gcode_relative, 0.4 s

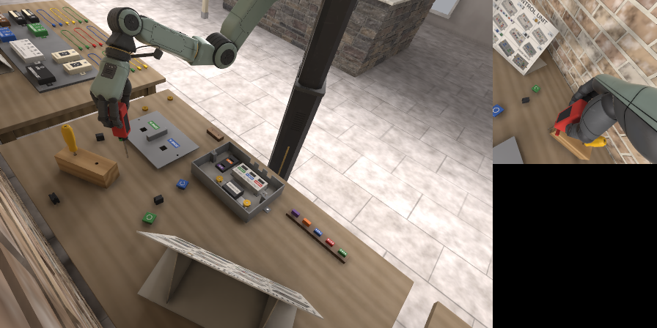R 423 553 269, 2 -2 -100, -2 100 -2, 36, tips 16 27 148, 31 81 150, 9 84 150, -14 51 67. Base. Camera -19 1152 835, 5 -70 -71, -96 -24 17

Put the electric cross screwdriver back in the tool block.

G91 G1 X71.5 Y34.4 Z-6.6 A0.0 B-0.5 C-5.6 S20.8
M100 (thumb) -1.1 -0.9 -0.1
